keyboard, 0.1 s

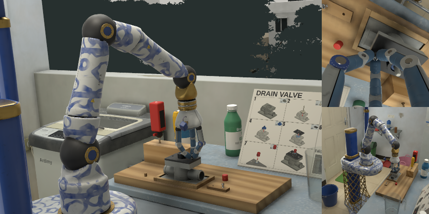R 67 483 1576, 4 100 0, -73 3 68, 5, tips 0 -11 147, 10 5 146, -8 5 147. Base. Camera 1491, -1 20 98, 100 7 0

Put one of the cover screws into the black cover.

> x5
